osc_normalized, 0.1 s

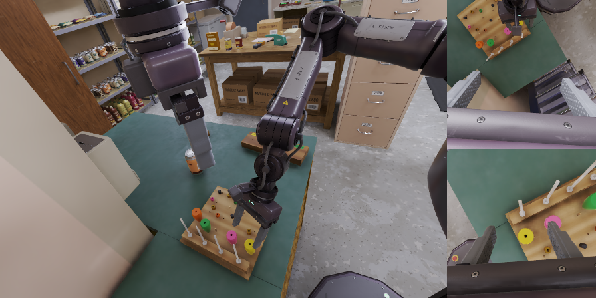R 471 41 154, 25 42 -87, 86 -51 0, 71. L 505 87 513, 0 0 -100, -71 71 0, 110. Base. Camera 348 277 677, 38 -66 -64, -91 -37 -17

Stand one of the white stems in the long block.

[0.010, 0.010, -0.099, -0.001, -0.005, 0.019, 0.38, 0.000, 0.000, 0.000, 0.000, 0.000, 0.000, -1.00, 0.000, 0.000, 0.000]
